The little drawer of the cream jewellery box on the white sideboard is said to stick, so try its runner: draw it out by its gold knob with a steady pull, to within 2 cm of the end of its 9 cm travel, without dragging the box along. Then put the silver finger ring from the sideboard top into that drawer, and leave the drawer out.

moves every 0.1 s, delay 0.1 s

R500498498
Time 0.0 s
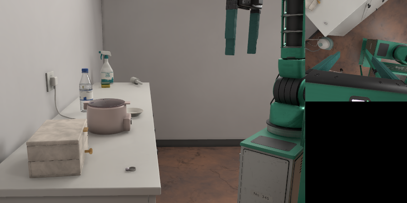C512 R566506453500600500569500573128e639434523

R494502497501499501500
R487506498502498501500
R476511497503496502500
R464516498503494504485
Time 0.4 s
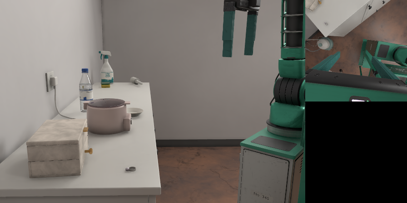C512 R560509453499600501566500575128e636435519

R455522497504490506500
R450524498505488507488
R447525497506486508500
R447524497506486510489
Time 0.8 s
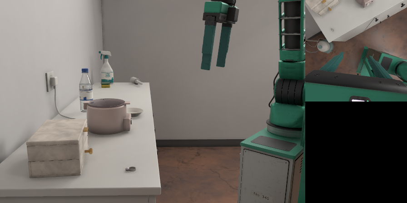C512 R540519452490599507553500585101e628439507

R447524497506485511500
R448524497505484511488
R449524497504484512500
R450524496504484512488
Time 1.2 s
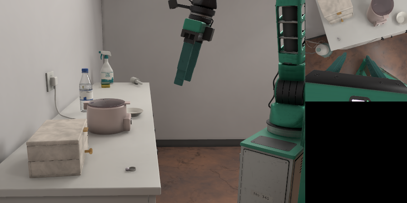C512 R518529451473596510533500595078e621444497

R450525495503484512500
R449526495502484512488
R449528495501484512500
R450530494501484512496e474514494
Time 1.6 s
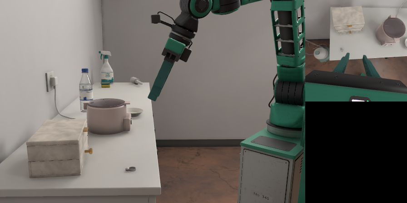C512 R496541448457590505510499599054e613449493

R452532494500485511500
R453534493499487510500
R456534495499490508500
R462534495499493506500
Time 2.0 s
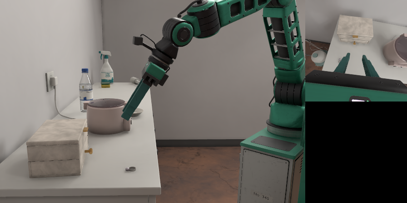C512 R477555446445584497492499600050e602456488

R469531496499495504500
R479523496
R487515498
R494509498
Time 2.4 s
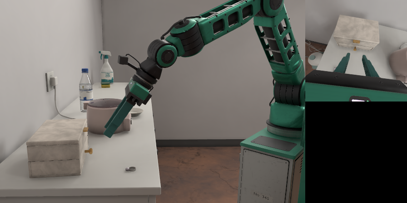C512 R466565445443582494488499599050e593463485

R497504499
hold
hold
hold
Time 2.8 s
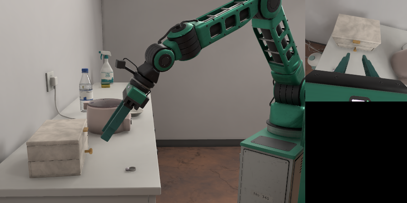C512 R465567445443582494488499599050e592464485

R501499499
hold
R502498498
hold
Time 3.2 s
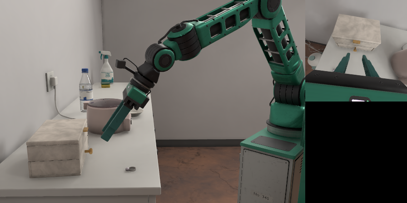C512 R466566445443582493488499599050e593464485

hold
hold
R496504497500500500496
R491510495500500500487
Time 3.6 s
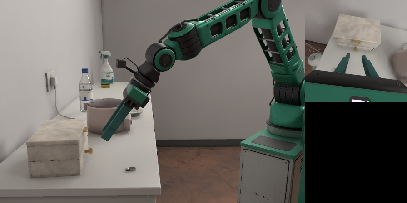C512 R465567444443582493488500599050e592464485

R486518494
R483520494500500500486
R483522494
R485519495
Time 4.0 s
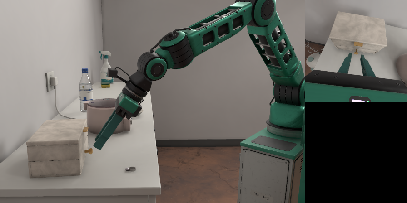C512 R458575442443582494488499599036e585472482

R490514497499500500500
R494509499
R498503499
hold
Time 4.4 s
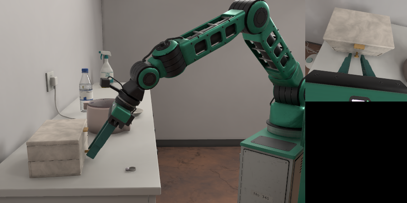C512 R455580441444582493488500599036e582476481

hold
R501499499500500500464
hold
hold
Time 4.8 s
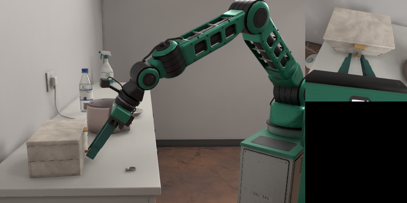C512 R455580441444582493488500599034e582476481

hold
hold
hold
hold
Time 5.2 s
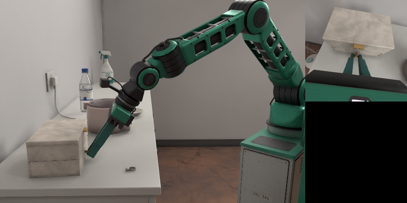C512 R455580442444582493488500599017e582476481

hold
R505499499
R509499500
R512499500
